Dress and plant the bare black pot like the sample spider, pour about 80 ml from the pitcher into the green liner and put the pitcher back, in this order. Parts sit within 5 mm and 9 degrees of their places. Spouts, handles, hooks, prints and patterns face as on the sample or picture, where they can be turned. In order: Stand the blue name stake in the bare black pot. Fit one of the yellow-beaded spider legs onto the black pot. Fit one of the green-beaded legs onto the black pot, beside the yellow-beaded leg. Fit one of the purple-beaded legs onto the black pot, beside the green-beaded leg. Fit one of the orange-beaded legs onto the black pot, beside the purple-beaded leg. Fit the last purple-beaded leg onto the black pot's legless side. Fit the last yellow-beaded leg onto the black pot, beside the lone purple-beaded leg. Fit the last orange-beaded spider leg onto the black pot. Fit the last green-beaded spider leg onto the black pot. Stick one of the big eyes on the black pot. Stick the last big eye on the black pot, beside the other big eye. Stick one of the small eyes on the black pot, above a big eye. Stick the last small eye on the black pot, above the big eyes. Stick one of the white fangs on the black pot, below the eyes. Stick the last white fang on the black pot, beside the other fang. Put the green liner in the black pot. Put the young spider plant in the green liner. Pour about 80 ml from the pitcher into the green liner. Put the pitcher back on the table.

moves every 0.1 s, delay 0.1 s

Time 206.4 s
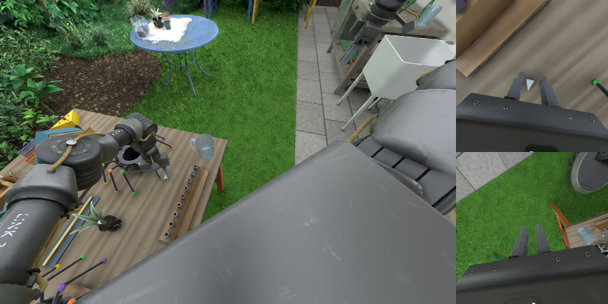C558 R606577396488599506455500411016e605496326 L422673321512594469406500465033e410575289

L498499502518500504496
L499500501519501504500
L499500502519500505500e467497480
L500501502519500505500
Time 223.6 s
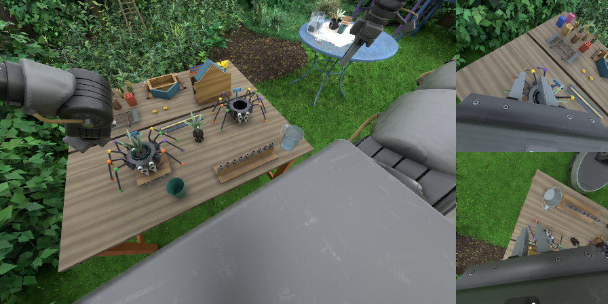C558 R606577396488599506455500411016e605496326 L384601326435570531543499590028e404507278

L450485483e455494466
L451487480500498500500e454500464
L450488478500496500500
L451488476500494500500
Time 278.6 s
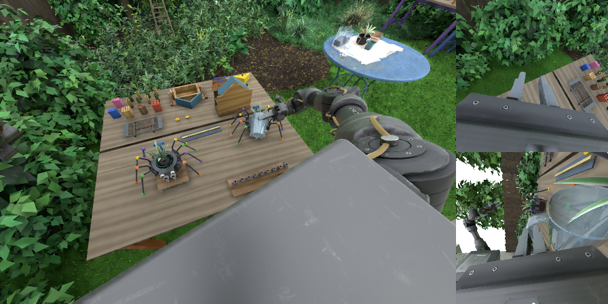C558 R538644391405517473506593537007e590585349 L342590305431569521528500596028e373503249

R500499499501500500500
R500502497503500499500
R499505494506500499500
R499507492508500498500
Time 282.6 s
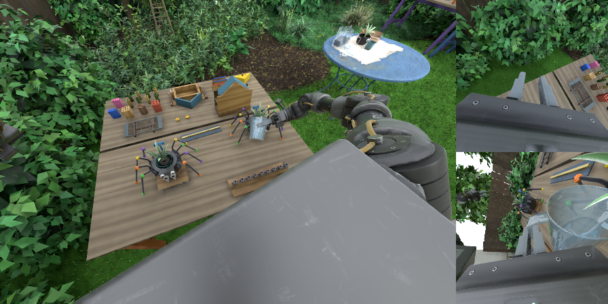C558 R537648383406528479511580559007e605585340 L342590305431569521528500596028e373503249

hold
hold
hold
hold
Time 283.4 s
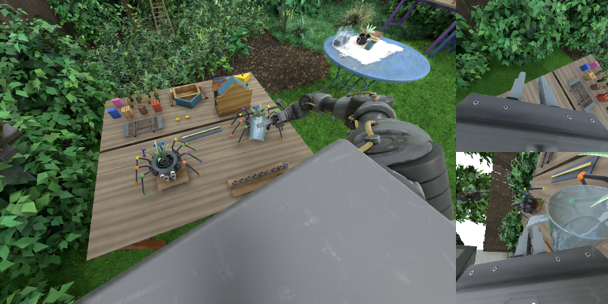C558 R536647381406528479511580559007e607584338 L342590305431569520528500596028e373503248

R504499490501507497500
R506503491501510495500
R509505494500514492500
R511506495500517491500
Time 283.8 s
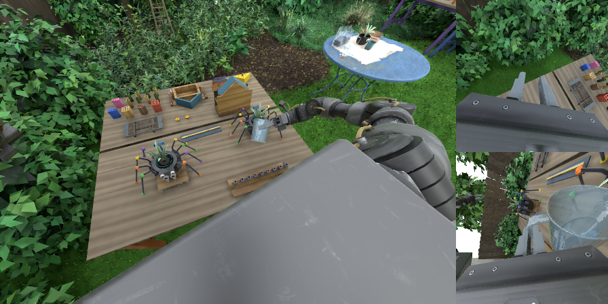C558 R538647377406533488521579558007e616584331 L342590305431569521528500596028e373503249

R512506496501518490500
R513506496501519490500
R514507496501519490500
R515508496501519491500
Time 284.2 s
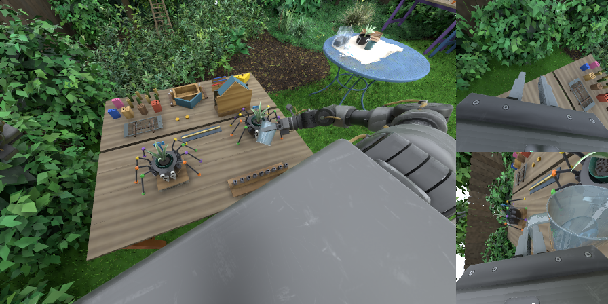C558 R543649376412546512545574550007e627577321 L342590305431569521528500596028e372503249

R516508497501518491500e509473498
R518508498500519490500e506474501
R520507499501519490500
R521508498501519490500
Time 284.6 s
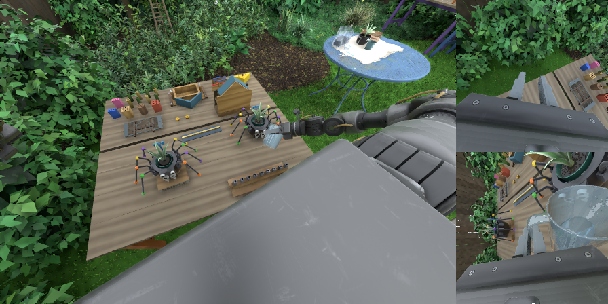C558 R549652375425557533566566536007e631567319 L342590305431569521528500596028e373502249

R522508498501519490500
R523508499500518490500
R524508500500518490500
R524508501501519490500
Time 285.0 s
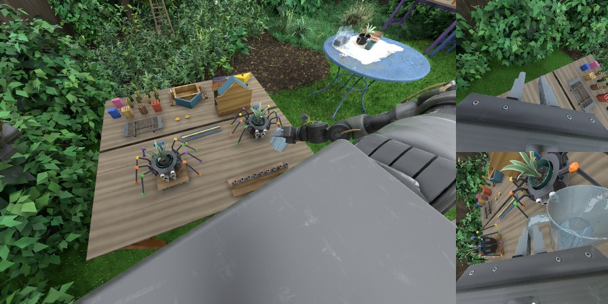C558 R558655374443565550581556518007e632561320 L342590305431569521528500596028e373502249

R524508500501519490500
R525508499501519489500
R525506500501519489500
R525507500501519490500
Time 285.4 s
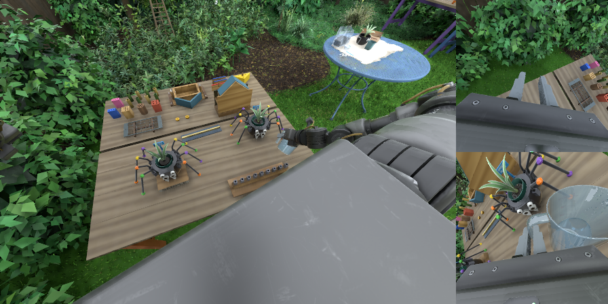C558 R568659374468571562590544497007e632561319 L342590305431569521528500596028e373502248

R524507502501518490500
R524507501500518490500
R524506501500519490500
R524507500501519490500
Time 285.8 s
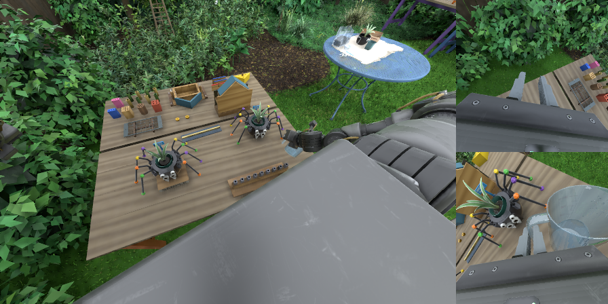C558 R577661375494573568591532474007e632566318 L342590305431569521528500596028e373502248

R523507500501519489500
R523507500501519489500
R522507500501519489500
R520508499500519490500
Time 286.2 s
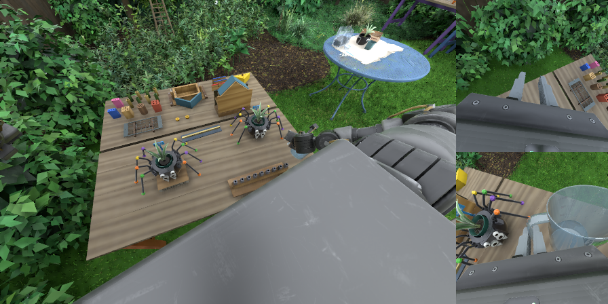C558 R585664375518572567586521454007e631575316 L342590305431569521528500596028e373502249

R519508499500519490500
R519507498501519490500
R518508496501519489500
R516508496500519489500
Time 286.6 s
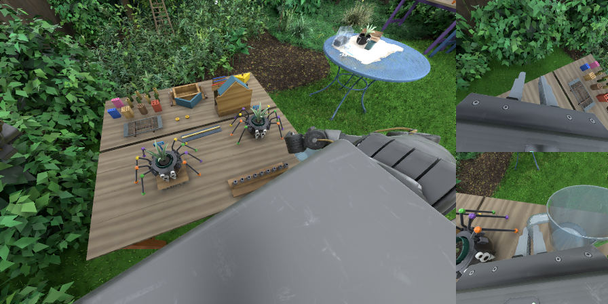C558 R594667375547566559572510432007e627592309 L342590305431569521528500596028e373502248

R514509495500519490500
R513508496501519490500
R512509496501519490500
R510510496500518490500
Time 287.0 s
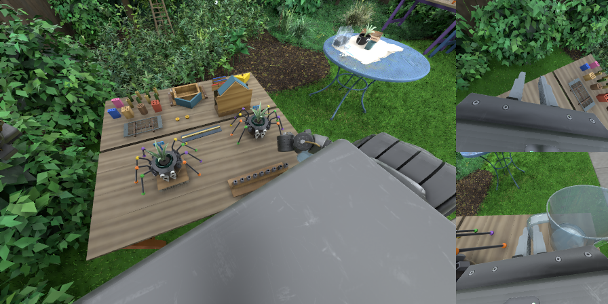C558 R600671373569558544553501415007e619607306 L342590305431569521528500596028e373502248

R508511495500516491500
R506511495500514492500
R505512496500510494500
R502511497500506496500
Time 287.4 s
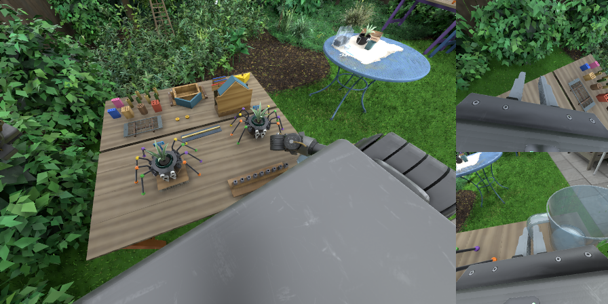C558 R603675372583549528534497406007e610614309 L342590305431569521528500596028e373502248

R501507499
hold
hold
hold
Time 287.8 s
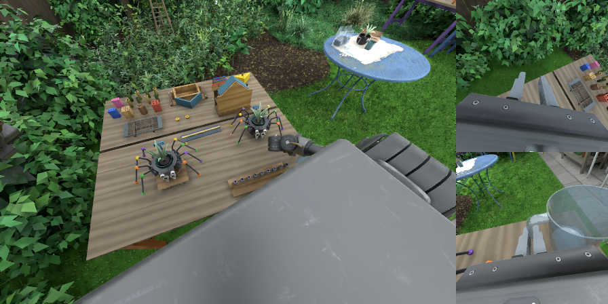C558 R604678371585547525530496405007e607616311 L342590305431569521528500596028e373502248

hold
hold
hold
hold
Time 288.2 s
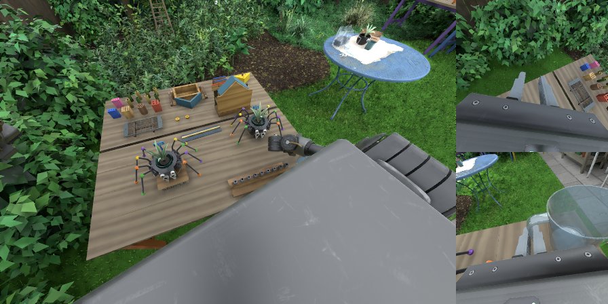C558 R604678371585547525530496405007e607616311 L342590305431569521528500596028e373502248

hold
hold
hold
hold
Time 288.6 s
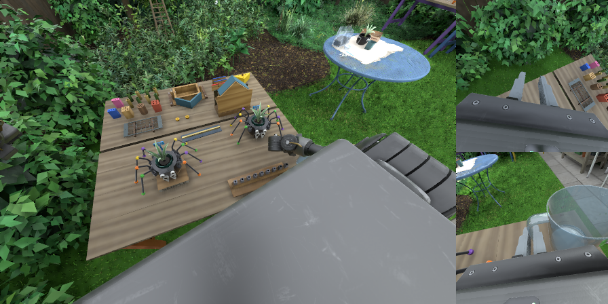C558 R604678371585547525531496405007e607616311 L342590305431569521528500596028e373502249

hold
hold
hold
hold
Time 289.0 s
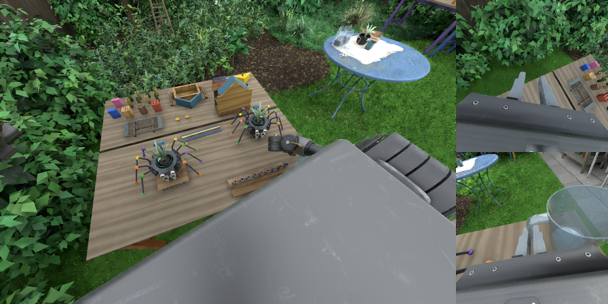C558 R604678371585547525531496405007e607616311 L342590305431569521528500596028e373502248

R499503499499500500500
R498507499
R498512500
R498514500
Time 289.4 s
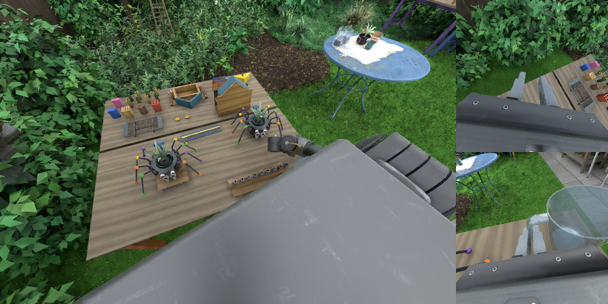C558 R603680371585547525531496405007e606616311 L342590305431569521528500596028e373502249

R499512500499500499500
R499509500
hold
hold
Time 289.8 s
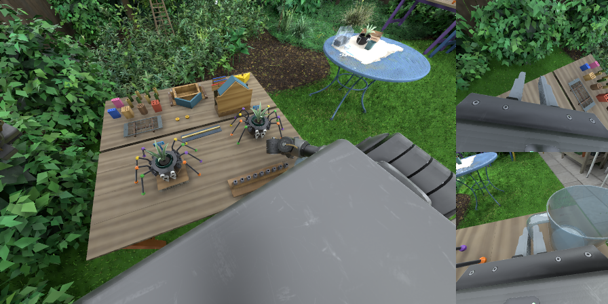C558 R603684371585547525530495405007e603617313 L342590305431569521528500596028e373502248

R500500499
hold
hold
R500500500500500500519
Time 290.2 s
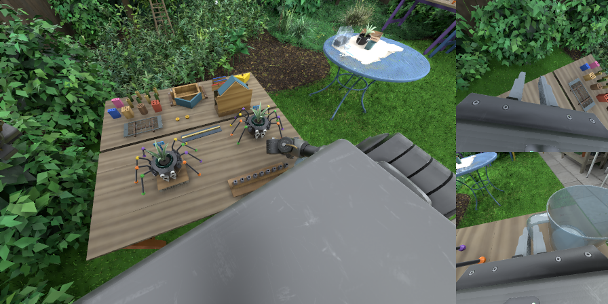C558 R603684371585547525531495405007e603617313 L342590305431569521528500596028e373502249

hold
hold
hold
hold
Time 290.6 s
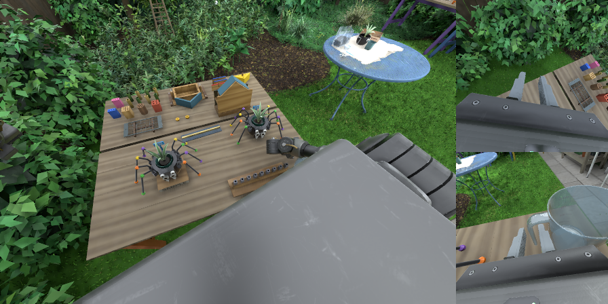C558 R603684371585547525531495405026e603617313 L342590305431569521528500596028e373502249

hold
R497498499
R492495497
R486491495500500501500
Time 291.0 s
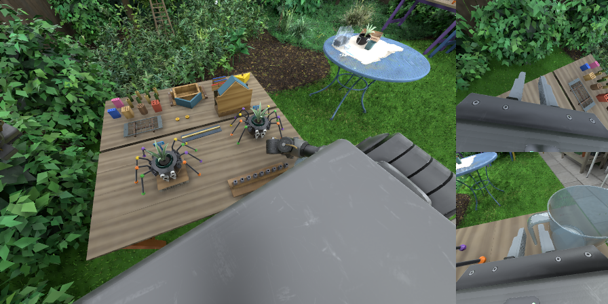C558 R602684371585547525531495405026e603617313 L342590305431569521528500596028e373502249

R480488495
R480484497499498503500
R484483502497496506500
R488479506495494509500
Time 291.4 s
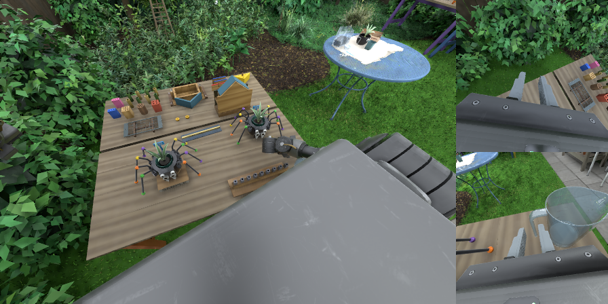C558 R595679370583550526532495405026e603619311 L342590305431569521528500596028e373502248

R488476509494492512500
R487472511493490514500
R486470511493490515500e494517473
R487470511493491514524
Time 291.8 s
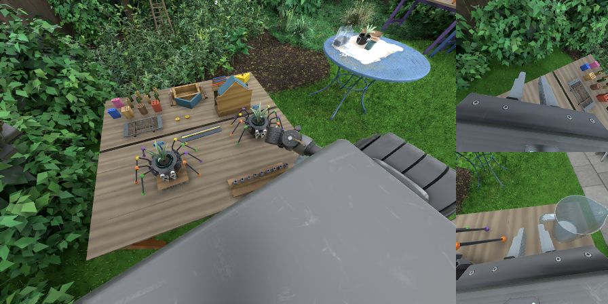C558 R590670373570565529544493410026e605620305 L342590305431569521528500596028e372502249

R487472510493491513500
R490478508495492510500
R493484505496495508500
R496491503498497504500
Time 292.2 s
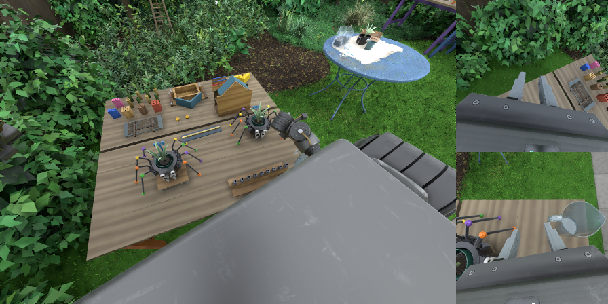C558 R586660377555578530555494416050e597629297 L342590305431569521528500596028e373502249

R498496502499499502500
hold
R500500500
hold
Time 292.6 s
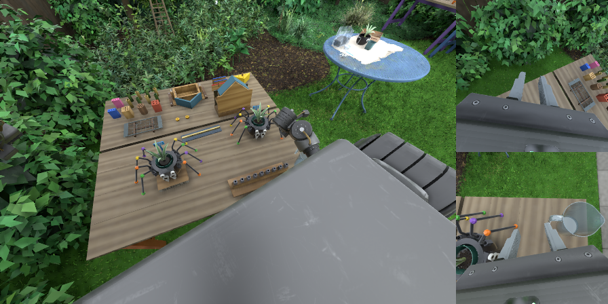C558 R585658377552580530556495417050e593632296 L342590305431569521528500596028e373502249

hold
hold
hold
hold
